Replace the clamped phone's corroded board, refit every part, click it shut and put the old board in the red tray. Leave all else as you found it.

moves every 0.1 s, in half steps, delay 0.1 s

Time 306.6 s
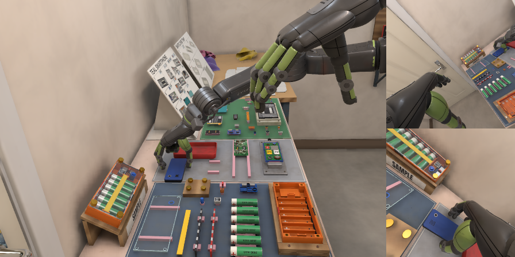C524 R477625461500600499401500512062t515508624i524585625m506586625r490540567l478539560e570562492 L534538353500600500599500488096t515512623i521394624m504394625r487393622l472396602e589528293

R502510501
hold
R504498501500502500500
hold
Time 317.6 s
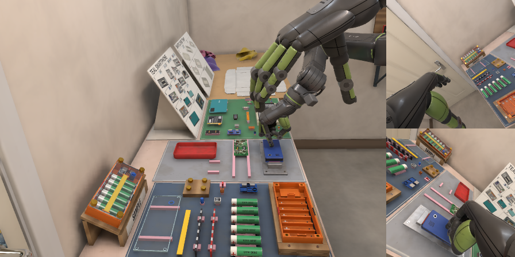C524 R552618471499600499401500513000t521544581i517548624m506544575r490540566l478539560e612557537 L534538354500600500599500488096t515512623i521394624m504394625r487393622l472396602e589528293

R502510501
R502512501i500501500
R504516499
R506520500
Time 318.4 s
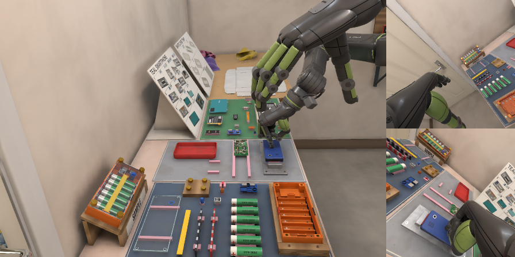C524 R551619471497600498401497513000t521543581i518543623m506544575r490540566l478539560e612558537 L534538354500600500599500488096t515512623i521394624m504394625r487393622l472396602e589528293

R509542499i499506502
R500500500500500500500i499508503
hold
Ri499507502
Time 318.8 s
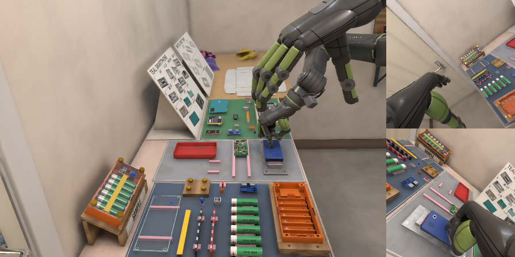C524 R551618472496600498401496513000t521544580i518547624m506544575r490540566l478539560e612558537 L534538354500600500599500488096t515512623i521394624m504394625r487393622l472396602e589528293

Ri499503501
hold
Ri499504501
R502500501
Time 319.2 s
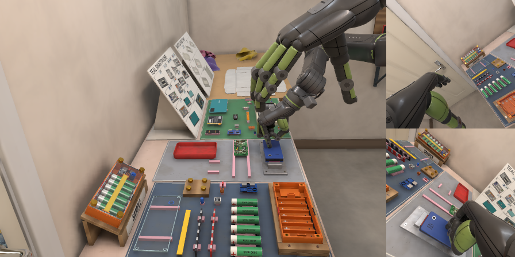C524 R551618471496600498401496513000t521544580i517547624m506544575r490540566l478539560e612558537 L534538354500600500599500488096t515512623i521394624m504394625r487393622l472396602e589528293

R502492501i499504501
R502482501i499505502
R503474499i499503501
R503470499i500499500
R502470501
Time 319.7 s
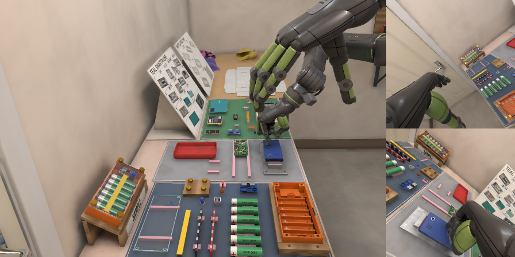C524 R551615471496600498401497513000t521544580i517551625m506544575r490540566l478539560e612557537 L534538354501600500599499488096t515512623i521394624m504394625r487393622l472396602e589528293

R502476501
R502486501
hold
hold
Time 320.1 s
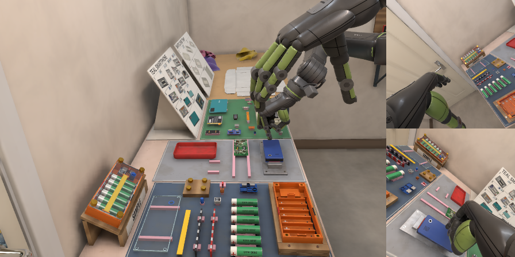C524 R551611472496600498401497513000t521544580i517548624m506544575r490540566l478539560e613555538 L534538354500600500599500488096t515512623i521394624m504394625r487393622l472396602e589528293

hold
Rt500500502i499502501
Rt499499514i498515503
Rt497484536i497535504
Rt495456541i498550500
Rt496447527i500545496l501500500
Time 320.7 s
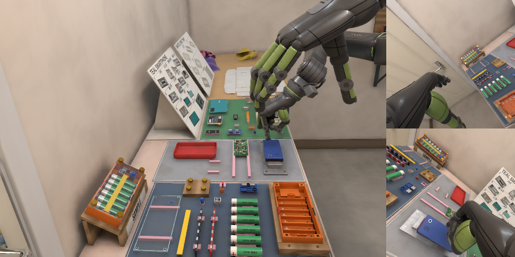C524 R551611472496600498401497513000t520542596i515560628m506544575r490540566l478539560e613555538 L534538354500600500599500488096t515512623i521394624m504394625r487393622l472396602e589528293

Rt498461508
Rt499481498
Rt499493498
hold
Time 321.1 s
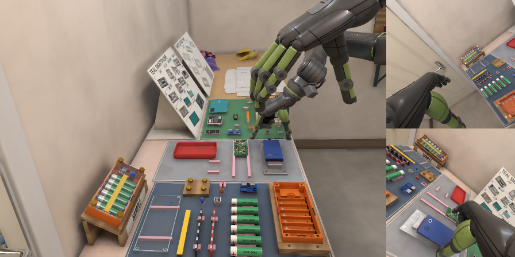C524 R551611472496600498401497513068t515490623i515602625m506544575r490540566l478539560e613555538 L534538354500600500599500488096t515512623i521394624m504394625r487393622l472396602e589528293

Rt500498500
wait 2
R497498503500510500500t500509502i500496501
R492498506500520500500t500517501i500488501
R487498508497528501500t500515499
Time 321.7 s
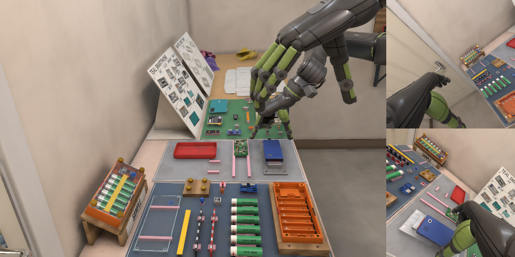C524 R550611472496600498402497518064t515492624i515599626m506544575r490540566l478539560e611556537 L534538354500600500599500488096t515512623i521394624m504394625r487393622l472396602e589528293

R486498512497534501500t500511495i500493499
R486498512499538502500t500510489i499494490
R484498512499538502500t501511484i500491485
R484498510499536502500t501511487i501490483
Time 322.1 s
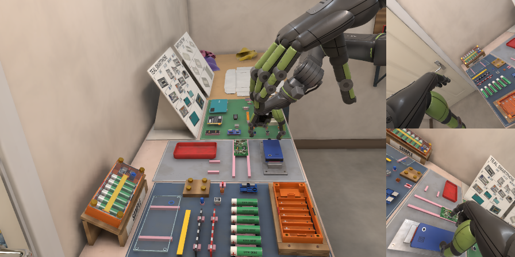C524 R547611474495600498410496543039t515510617i515585621m506544575r490540566l478539560e604557533 L534538354501600500599499488096t515512623i521394624m504394625r487393622l472396602e589528293

R486500510499536502500t501512492i501490490e468496481
R486500510497536501500t500509498i501490496e471500480
R486500512497538501500t500505499i501492499e473506481
R486502510499538502500t500501500e469506478
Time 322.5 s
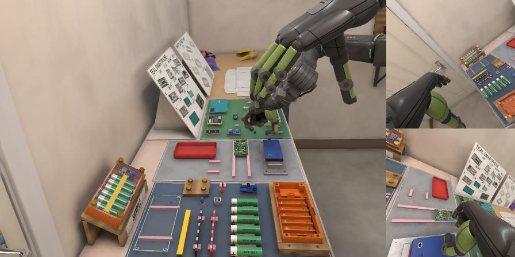C524 R543611477493600498425496566020t517523607i517572608m506544575r490540566l478539560e598557529 L534538354500600500599500488096t515512623i521394624m504394625r487393622l472396602e589528293

R486502510499536502500
R486502510499536502500
R488504511499536502500t500498500e475500479
R486508510497536503500t500502499i500496499m500500499r500501499l500501499e475482479
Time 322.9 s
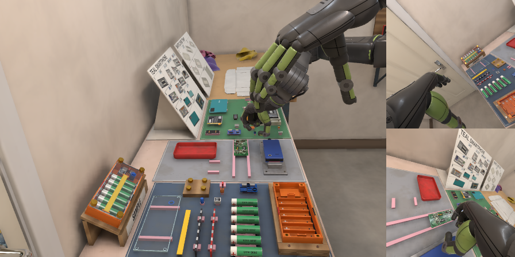C524 R540612479492600499446496584018t517523607i517569607m506544575r490540566l478539560e592558525 L534538354501600500599499488096t515512623i521394624m504394625r487393622l472396602e589528293

R481512513497536503500t500502500i500499500m500500499r500501500e472472476
R481516515499538502500t501505499i501495499m500500499r500500499e471474474
R483518514499536502500t501501500i500502500m500500501r500500501l501500500e472476470 Le500498500
R484518512499536502500m500500501e475480473
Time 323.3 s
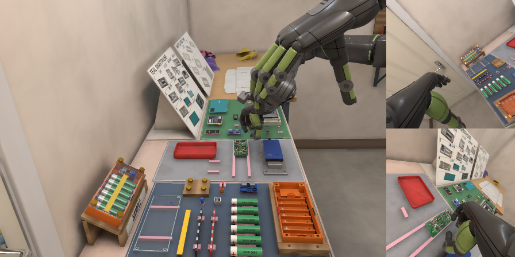C524 R535616482490600500472497596014t517526606i518566607m506544574r490540565l478539559e586552519 L534538354500600500599500488096t515512623i521394624m504394625r487393622l472396602e589528293

R486522512497536501500i499503501e477492474
R486520512497536501500e479494474
R486520512499534502500e479504474
R489520509499526502500e485512481
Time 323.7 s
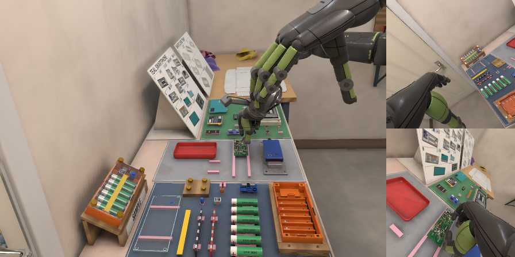C524 R531621484489599502500498600016t517526606i517569608m506544574r490540566l479539559e581551513 L534538354500600500599500488096t515512623i521394624m504394625r487393622l472396602e589528293

R494516506497520501500
R499520504
R499520502
R502514501
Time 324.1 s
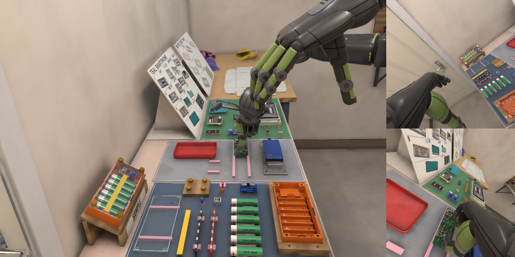C524 R530625485489599502512499599016t517526606i517569608m506544574r490540566l479539559e580554512 L534538354500600500599500488096t515512623i521394624m504394625r487393622l472396602e589528293

hold
hold
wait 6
R503498503
hold
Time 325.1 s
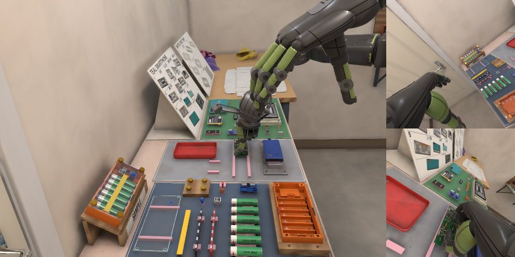C524 R530627485489599502512499599016t517526606i517569608m506544574r490540566l479539559e580554512 L534538354501600500599500488096t515512623i521394624m504394625r487393622l472396602e589528293

hold
hold
R501504503
R503510503
R504510501
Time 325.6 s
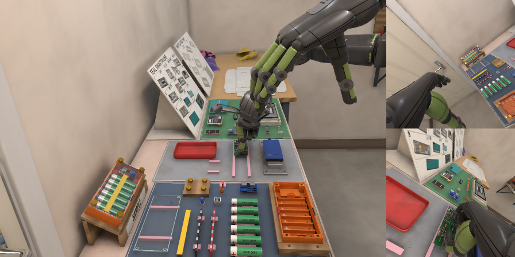C524 R530627486489599502512499599016t517526606i517569608m506544574r490540566l479539559e580555512 L534538354500600500599500488096t515512623i521394624m504394625r487393622l472396602e589528293

R502508501
hold
hold
hold
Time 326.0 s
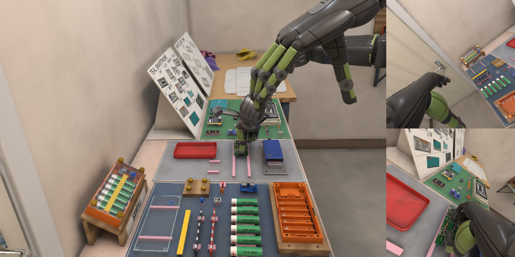C524 R530629486489599502512499599016t517526606i517569608m506544574r490540566l479539559e580556512 L534538354500600500599500488096t515512623i521394624m504394625r487393622l472396602e589528293

R502498501502500501500t500505500i501495500
hold
Ri501495500
Rt500498500i500499499
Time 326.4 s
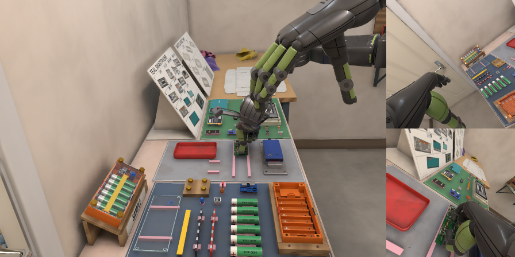C524 R530629485489599503512498599012t517528607i518566608m506544574r490540566l479539559e580556511 L534538354500600500599500488096t515512623i521394624m504394625r487393622l472396602e589528293

Rt500500499i500497498m500500498r500500498l500500499
Rm500500497r500500497l500500497
Rt500502499m500500497
Rm500500497r500500497
Rm500500497r500501498l500501498
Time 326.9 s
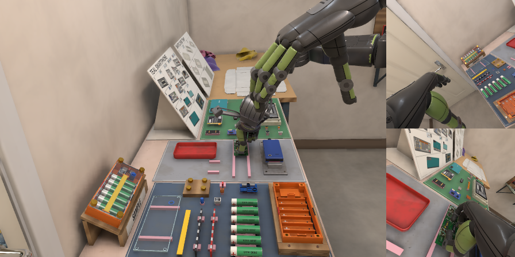C524 R530629485489599503512498599012t518528606i517565607m506544571r490540563l479539557e580556511 L534538354501600500599499488096t515512623i521394624m504394625r487393622l472396602e589528293

R504496501r500501498
R502492501m500500498
R502488501
R502486501
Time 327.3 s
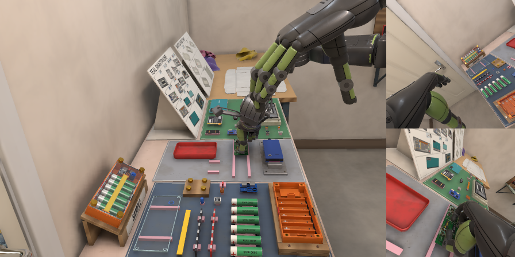C524 R530628486489599503512498599012t518528606i517565607m506544568r490541561l478540555e580555511 L534538354501600500599500488096t515512623i521394624m504394625r487393622l472396602e589528293

hold
hold
hold
hold
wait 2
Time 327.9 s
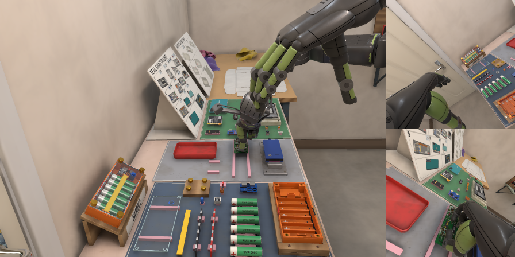C524 R530627485489599503512498599012t518528606i517565607m506544568r490541561l478540555e580555512 L534538354500600500599500488096t515512623i521394624m504394625r487393622l472396602e589528293

hold
R497484501500496500500
R493472502500490500500
R480476504500478500500
R470488503502468501500
R474496502502470501500
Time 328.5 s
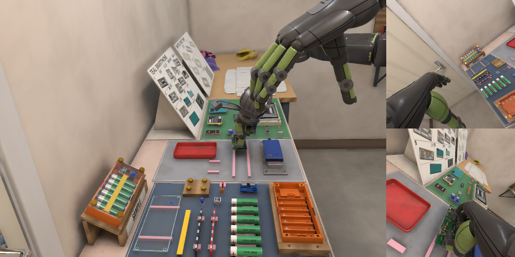C524 R527623486489599502500498600012t518528606i517565607m506544568r490541561l478540555e581552512 L534538354500600500599500488096t515512623i521394624m504394625r487393622l472396602e589528293

R485496501500476500500
R489496501499480502500
R491498501499480502500
R491498503500480500500
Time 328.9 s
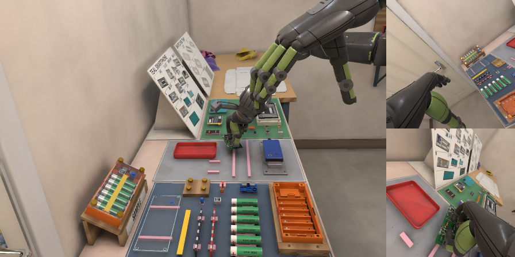C524 R523623486488599500481498598012t518528606i517565607m506544568r490541561l478540555e582551514 L534538354501600500599499488096t515512623i521394624m504394625r487393622l472396602e589528293

R489498503500482500500
R489498503500482500500
R489498503500480500500
R487498500499480502500
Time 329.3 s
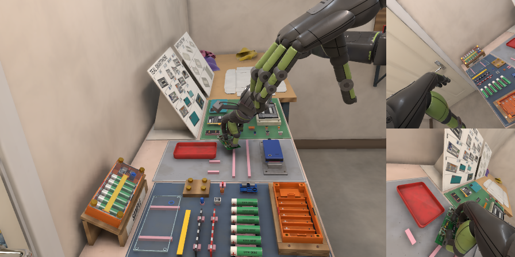C524 R520623486489599499469497595012t518528606i517565607m506544568r490541561l478540555e583550515 L534538354500600500599500488096t515512623i521394624m504394625r487393622l472396602e589528293

R487498500499480502500
R487498502500480500500
R487498502500482500500
R487498502500482500500
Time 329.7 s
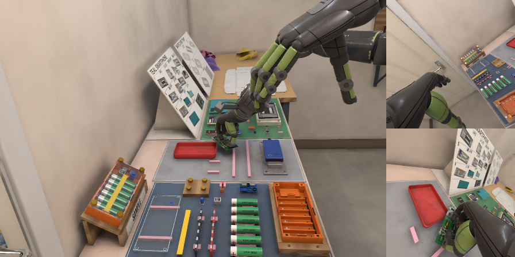C524 R517623486489599497455497589012t518528606i517565607m506544568r490541561l478540555e584550517 L534538354500600500599500488096t515512623i521394624m504394625r487393622l472396602e589528293

R487496502502480501500
R487496502501480503500
R489498501499482502500
R487498502500480500500
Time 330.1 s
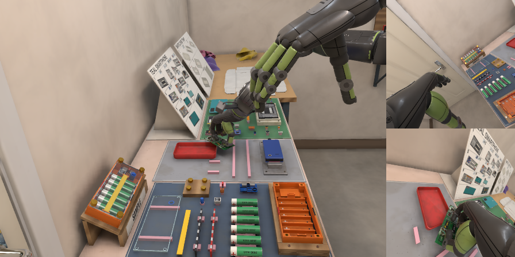C524 R513623486489599496441497581012t518528606i517565607m506544568r490541561l478540555e586549518 L534538354500600500599500488096t515512623i521394624m504394625r487393622l472396602e589528293

R487498502500480500500
R487498502500482500500
R487498500500482500500
R487498500500480500500
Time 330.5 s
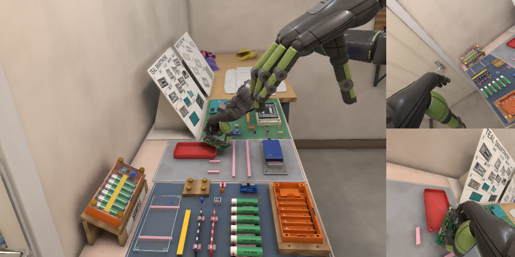C524 R510623487490599495430497571012t518528606i517565607m506544568r490541561l478540555e587549520 L534538354500600500599500488096t515512623i521394624m504394625r487393622l472396602e589528293

R487498502499480502500
R487498502499480502500
R487498502500480500500
R487498502500482500500
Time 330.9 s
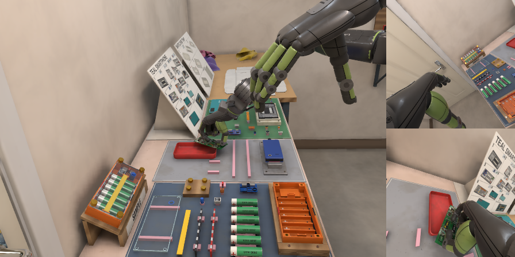C524 R506623487490599493420496559012t518528606i517565607m506544568r490541561l478540555e588549521 L534538354500600500599500488096t515512623i521394624m504394625r487393622l472396602e589528293

R487498502500482500500
R487498500500480500500
R487498500499480502500
R487498500499480502500
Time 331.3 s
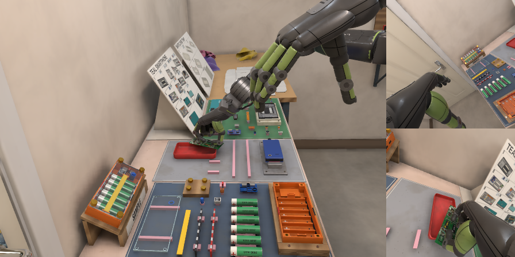C524 R503623487492599492413496549012t518528606i517565607m506544568r490541561l478540555e588549521 L534538354500600500599500488096t515512623i521394624m504394625r487393622l472396602e589528293

R487498502500482500500
R487498502500482500500
R487498502500480500500
R483498501500474500500
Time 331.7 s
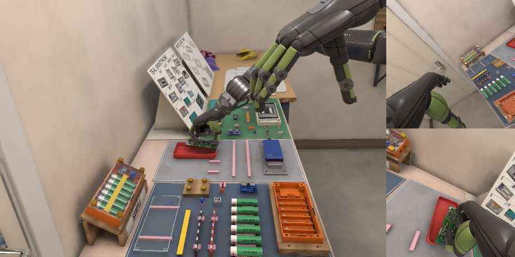C524 R500623487493599491406496534012t518528606i517565607m506544568r490541561l478540555e588550521 L534538354500600500599500488096t515512623i521394624m504394625r487393622l472396602e589528293

R479498500500470500500
R483500501500476500500
R489500503499484502500
hold
